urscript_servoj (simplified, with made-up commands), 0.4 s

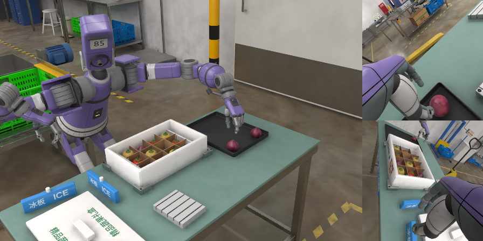R joints 145 99 -76 109 122 -93 -32, 359 -390 233, 0 1 -100, 62 78 0, 32, tips 15 23 124, 21 70 126, 4 70 126, -13 70 122. L joints 127 53 -87 70 91 -57 1, 679 312 111, 1 -3 -100, -96 29 -2, 29, tips 15 -16 124, 15 -77 125, 7 -44 74, -10 -40 66. Torso joints 300. Base. Camera 1586 -831 905, -66 60 -46, 69 72 -4
right: servoj([2.5250, 1.7250, -1.3240, 1.8986, 2.1231, -1.6153, -0.5566])
right: rq_move(170)
right: set_thumb([0.015, 0.023, 0.124])
right: set_index([0.021, 0.070, 0.126])
right: set_middle([0.004, 0.070, 0.126])
right: set_ring([-0.013, 0.070, 0.122])
left: servoj([2.2228, 0.9191, -1.5262, 1.2300, 1.5865, -0.9960, 0.0233])
left: rq_move(178)
left: set_thumb([0.015, -0.016, 0.124])
left: set_index([0.015, -0.077, 0.125])
left: set_middle([0.007, -0.044, 0.074])
left: set_ring([-0.010, -0.040, 0.066])
set_torso([0.300])
set_base([0.000, 0.000, 0.0000])

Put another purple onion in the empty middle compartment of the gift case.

right: servoj([2.5226, 1.7261, -1.3276, 1.8999, 2.1218, -1.6119, -0.5588])
right: rq_move(169)
left: servoj([2.1828, 0.9236, -1.5607, 1.2299, 1.5890, -0.9257, 0.0123])
left: rq_move(177)
set_torso([0.301])
set_base([0.000, 0.000, 0.0002])
